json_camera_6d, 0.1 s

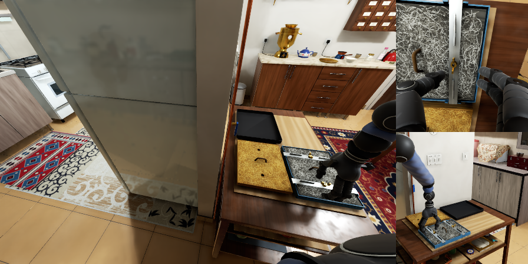R 546 229 625, 0 77 64, -20 63 -75, 72, tips 0 -48 176, 15 47 177, -15 46 177. Base. Camera 655, -1 -77 -64
{"arm": {"position": [0.546, 0.229, 0.625], "rotation": [0.979, 0.132, -0.157, -0.205, 0.625, -0.753], "gripper": 0.072, "thumb": [0.000, -0.048, 0.176], "index": [0.015, 0.047, 0.177], "middle": [-0.015, 0.046, 0.177]}, "base": [0.000, 0.000, 0.000]}

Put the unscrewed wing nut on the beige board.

{"arm": {"position": [0.557, 0.224, 0.629], "rotation": [0.979, 0.133, -0.157, -0.206, 0.627, -0.751], "gripper": 0.050, "thumb": [0.000, -0.036, 0.160], "index": [0.015, 0.034, 0.160], "middle": [-0.015, 0.034, 0.160]}, "base": [0.000, 0.000, 0.000]}
